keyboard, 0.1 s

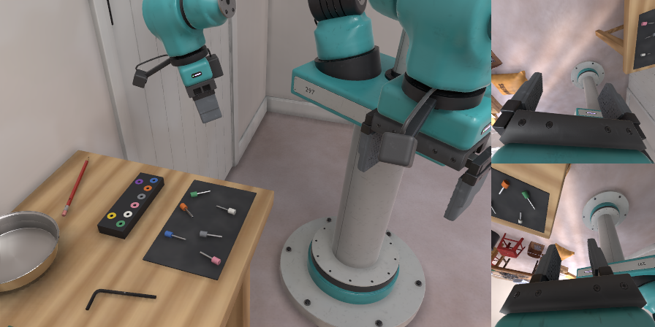R -73 412 702, 27 96 -9, -24 15 96, 47. L 180 289 347, 0 100 0, -67 0 74, 94. Camera 538, 0 61 79, 100 0 0

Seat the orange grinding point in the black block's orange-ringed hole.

R> a2 f5 s19 e7 l5 x3 L> d17 r13 w1
